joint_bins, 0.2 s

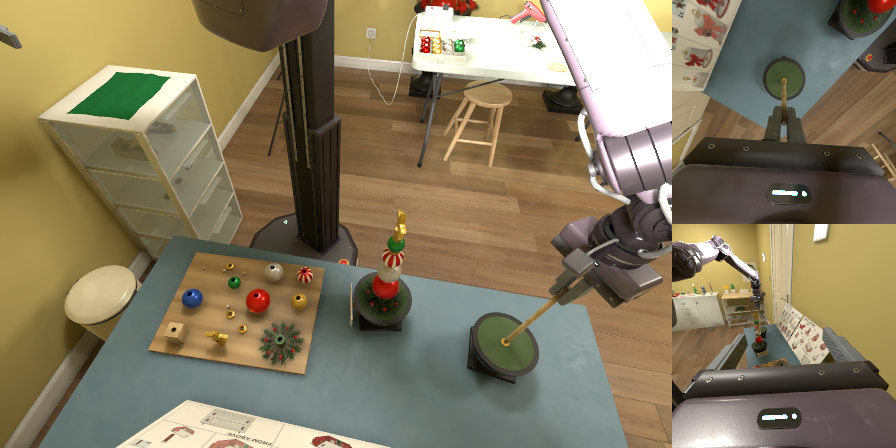R joints 68 49 -62 86 -45 58 -133, 528 -53 552, -17 98 -7, 98 17 10, 110. L joints 11 108 -74 60 -38 43 -142, 144 787 300, 0 0 -100, -49 -87 0, 8. Torso joints 900. Base. Camera 560 669 765, -49 -40 -78, -65 76 1

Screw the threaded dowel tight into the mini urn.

128 128 128 128 128 128 128 255 126 128 129 127 128 130 124 12 128 128 128 128
